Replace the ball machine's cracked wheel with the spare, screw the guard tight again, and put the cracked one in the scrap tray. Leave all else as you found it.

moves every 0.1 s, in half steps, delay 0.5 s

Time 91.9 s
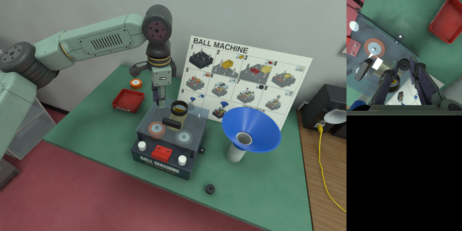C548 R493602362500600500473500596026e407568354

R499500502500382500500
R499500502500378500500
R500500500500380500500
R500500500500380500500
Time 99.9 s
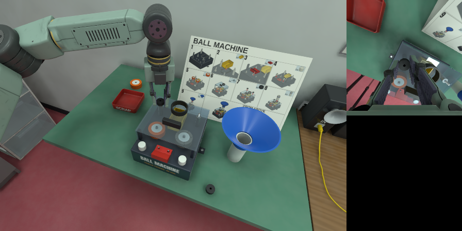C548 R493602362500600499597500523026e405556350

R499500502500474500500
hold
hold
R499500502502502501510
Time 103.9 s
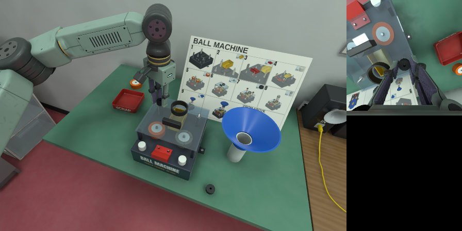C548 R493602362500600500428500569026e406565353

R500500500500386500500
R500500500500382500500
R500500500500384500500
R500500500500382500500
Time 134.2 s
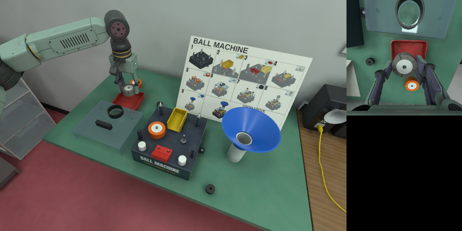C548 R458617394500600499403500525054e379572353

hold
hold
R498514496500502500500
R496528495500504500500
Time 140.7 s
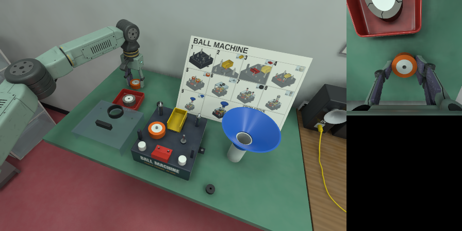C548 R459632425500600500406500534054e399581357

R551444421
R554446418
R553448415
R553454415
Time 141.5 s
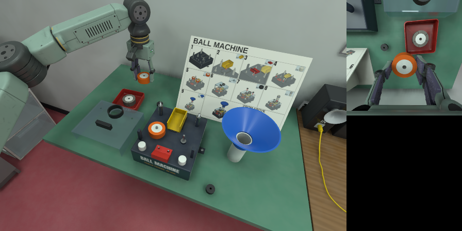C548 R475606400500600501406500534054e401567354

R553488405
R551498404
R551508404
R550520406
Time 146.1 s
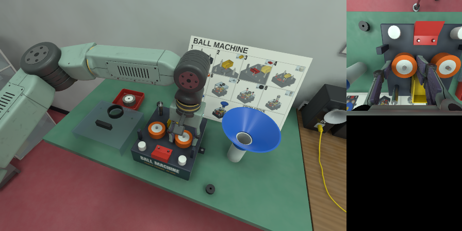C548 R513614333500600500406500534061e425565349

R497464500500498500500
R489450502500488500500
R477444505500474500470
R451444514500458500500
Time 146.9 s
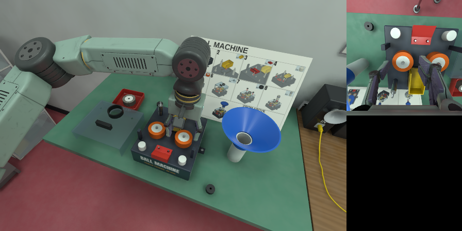C548 R512606333500600500404500528070e424562348

R393514527499436502500e393514505
R393526527499436502500e389506494
R398532526499436502500
R398534526499436502500
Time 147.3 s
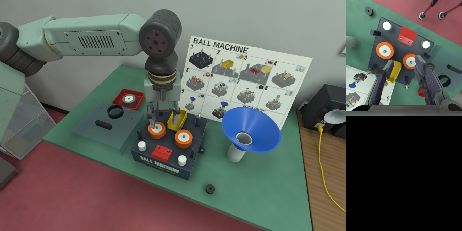C548 R495597337501600501401501488047e409554349

R398534526499438502500
R402530523499442502500
R412526520499446502500
R437516516499460502500
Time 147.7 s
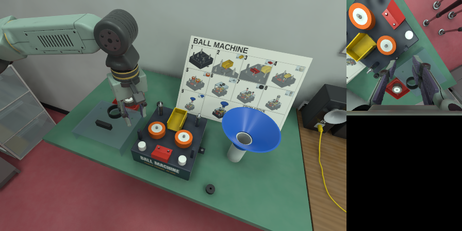C548 R470601343501600501421501439040e380555348

R461508509499478502500e465518490
R479504505500488500500e485528504
R490504503500494500500e494526508
Re501512506
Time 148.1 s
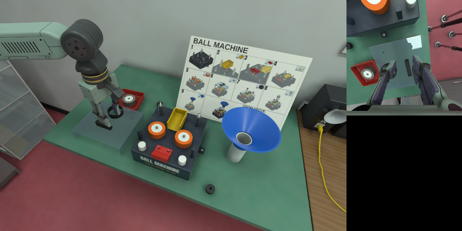C548 R451607348500600500450500413040e364556343

R500500500
hold
hold
hold
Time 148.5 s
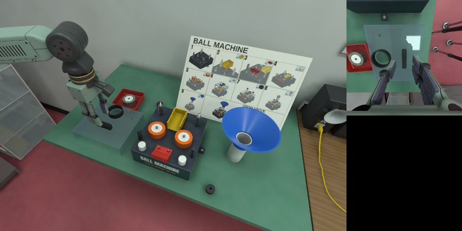C548 R443609349501600500465500406040e354560339

R500518500
R501534498
R501544498
R500544500
R500536500
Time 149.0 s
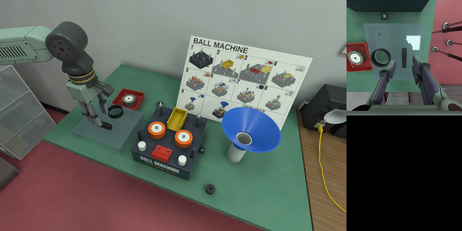C548 R443609350500600500465500406040e354561340

R500520500
R500510500
hold
hold
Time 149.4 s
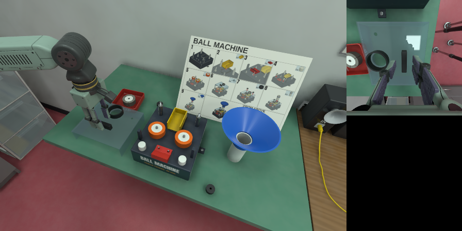C548 R443616349500600500465500406040e354564341

R500500500500500500460
hold
hold
hold
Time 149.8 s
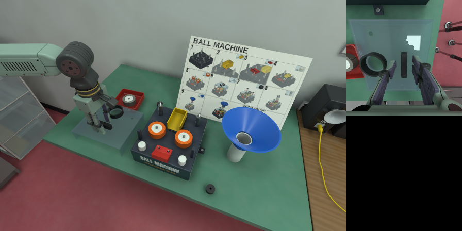C548 R443620349500600500465500406040e353566341

hold
hold
hold
hold
hold
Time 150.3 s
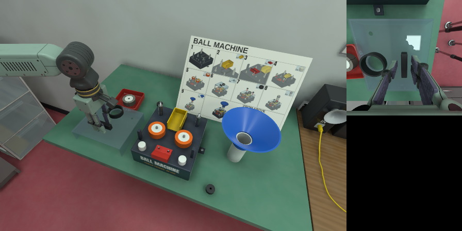C548 R443621349500600500465500406030e353566341

hold
hold
hold
R500482500
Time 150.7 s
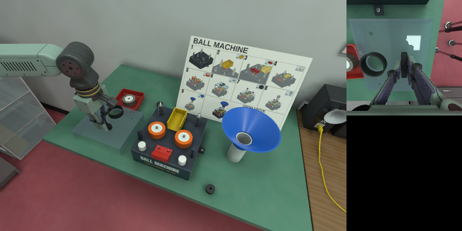C548 R443621349500600500465500406014e353566341

R503460500
R507430500
R513410499
R522400496
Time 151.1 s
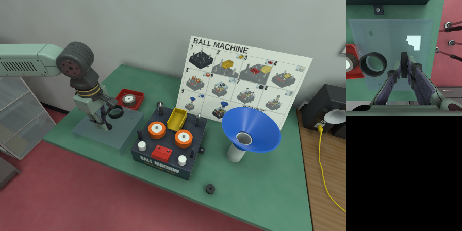C548 R443621349500600500465500406014e353566341

R531400495
R541398495
R551402494
R559412493
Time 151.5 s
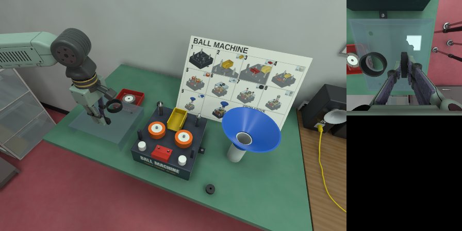C548 R444610349500600499465500406014e354563341

R569418490e586476517
R581430487e595486519
R589448485
R599466482e606488507
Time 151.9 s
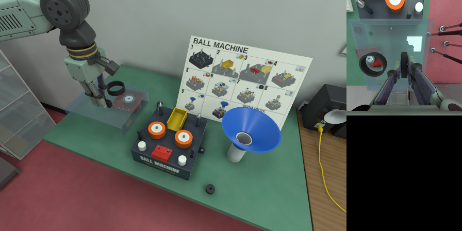C548 R451588348500600499465499406014e363552340

R603486480e607506512
R606514480e602512509
R600534480
R589552482
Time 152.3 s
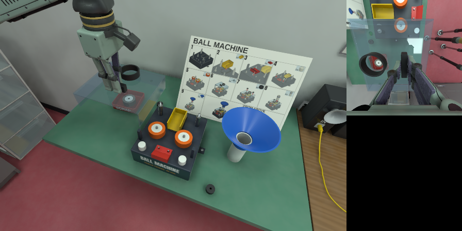C548 R467572346500600499465499406014e381545342

R576564486
R550566492
R525554496
R508536499
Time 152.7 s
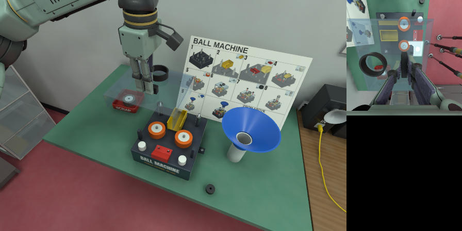C548 R489571342499600499465499406014e404545344

R500520500
R497510500
hold
R500500500
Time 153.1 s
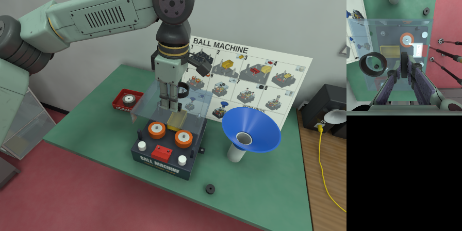C548 R503584339499600499465499406014e417549344

hold
hold
hold
hold
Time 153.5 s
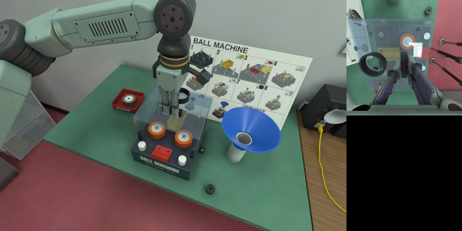C548 R503589339500600500465500406014e416551346

R500500500
R500504500
R500510500
R500510500
R500510500
R500510500
R500510500
R500510500
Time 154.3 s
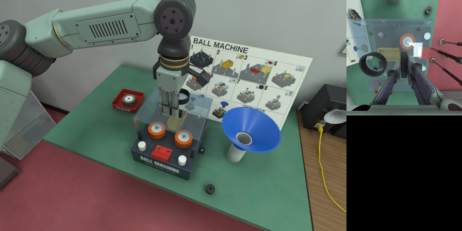C548 R503589339500600500465500406014e416552346

R500510500
R500510500
R499508502
R499508502
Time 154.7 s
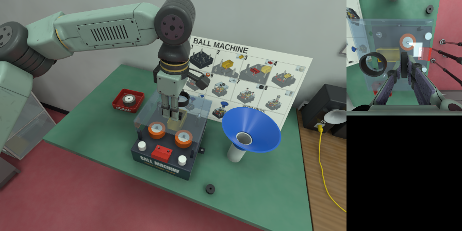C548 R503592339500600500465500406014e416553347

R500508500
R500510500
R500510500
R500510500
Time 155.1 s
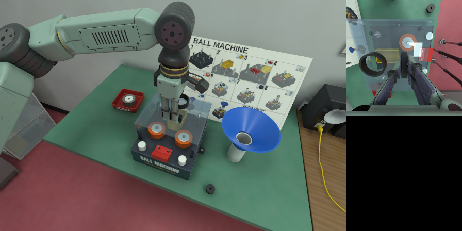C548 R503595339500600499465500406014e416554347

R500508500
R498510499
R498510499
R500510500
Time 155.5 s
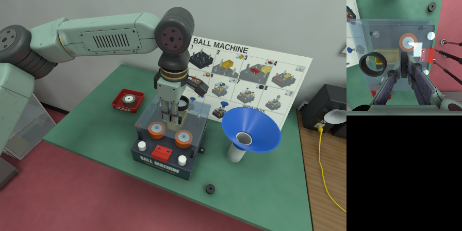C548 R503597339500600500465500406014e415555348

R500508500
R500508500
R500506500
R500506500
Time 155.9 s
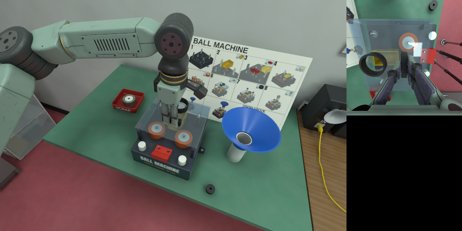C548 R503600339500600500465500406014e415556348

R500504500
R500504500
hold
hold
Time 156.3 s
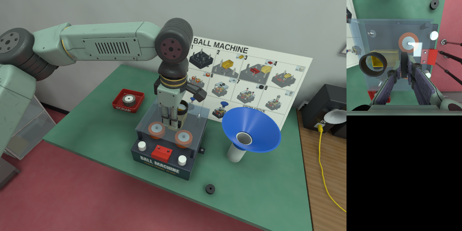C548 R503602339500600499465500406014e415557349

R500504500500500500522
hold
hold
hold
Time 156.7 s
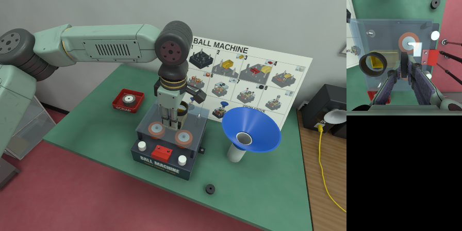C548 R503603339500600500465500406014e415557349

hold
hold
R500490500
R501472498
R499454504500498500508
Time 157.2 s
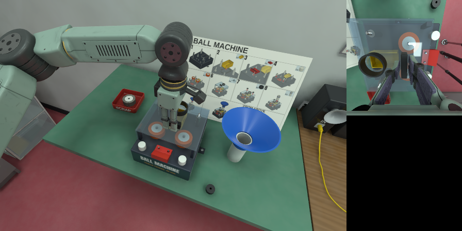C548 R503603339500600500465500406029e415558349

R497442518500496500500
R494440543500492500500
R489448573502490501500
R486466596502488501500
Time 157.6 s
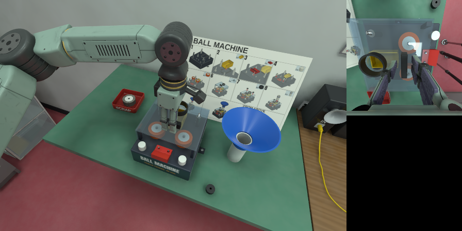C548 R503603339500600500465500406036e415557349

R485484607500486500500
R483504606500488500500
R482522608502488501500
R481540599502488501500
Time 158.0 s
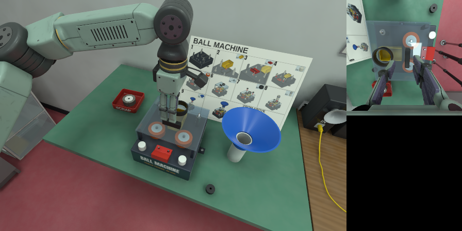C548 R503591343501600500468500405044e415553347

R481558592502488501500
R480572576503488500500
R479588561501488498500
R479596539501488498500
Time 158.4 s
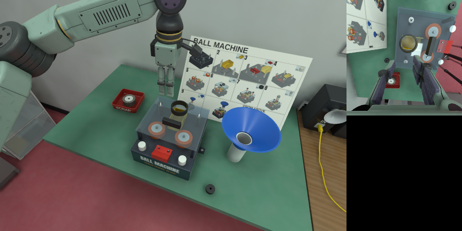C548 R499587365500600499477499403044e415553347

R480598520502488501500
R484580508502490501500
R490552500
R493530500501496498500
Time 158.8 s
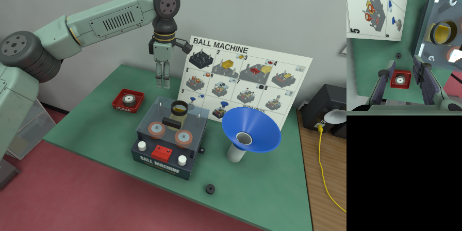C548 R495598385500600499486499401044e415560350

R498514499
R498506499
R500502500
hold
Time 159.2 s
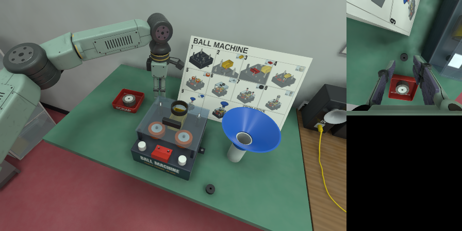C548 R491618390500600500494500400044e410569354

hold
hold
hold
R500516500
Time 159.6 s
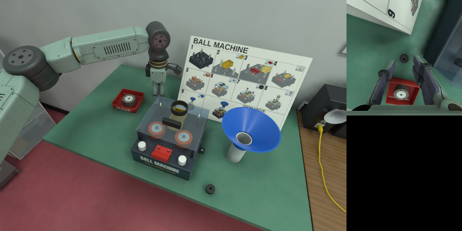C548 R490622390500600500496500400044e407571355

R500534500
R499544502
R500542500
R498532499
R500520500
R500510500
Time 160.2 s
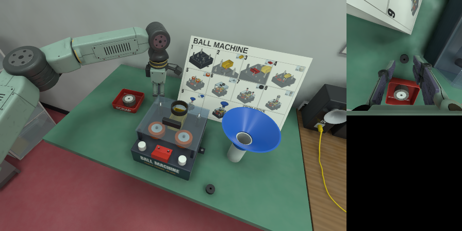C548 R490623390500600500496500400044e407571355

hold
hold
R500500500500500500460
R500500500500500500460
